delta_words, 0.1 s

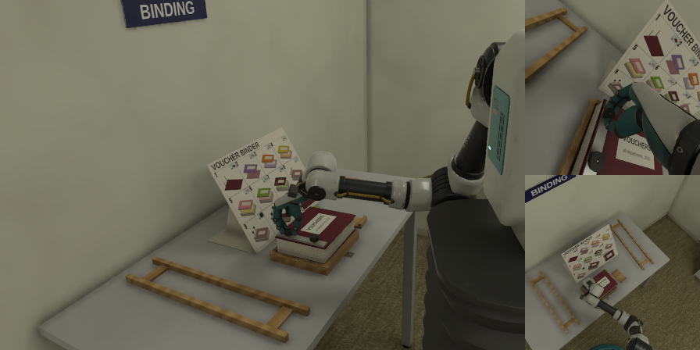R 22 601 1119, 0 100 0, -78 0 62, 16, tips 15 32 123, 24 65 125, 6 62 124, -10 41 57, -21 41 52. Base. Camera 696, -3 36 93, 100 9 0

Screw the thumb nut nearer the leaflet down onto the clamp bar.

R left 2 up 1 near 1 cw 29 close 15t503511496i499490497m500494498r499500500l500501499 B500500500
